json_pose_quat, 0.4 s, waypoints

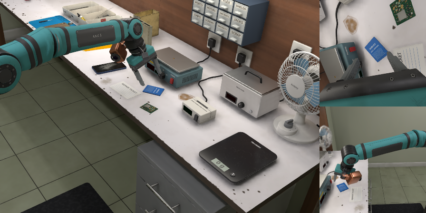R 661 845 63, 40 9 -91, -66 -67 -35, 80. Camera 823 -489 816, -7 83 -56, 99 12 6
{"arm": {"position": [0.661, 0.845, 0.063], "rotation": [0.121, -0.898, 0.389, -0.168], "gripper": 0.080}}

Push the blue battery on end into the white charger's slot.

{"arm": {"position": [0.652, 0.847, 0.055], "rotation": [-0.015, -0.947, 0.138, -0.289]}}
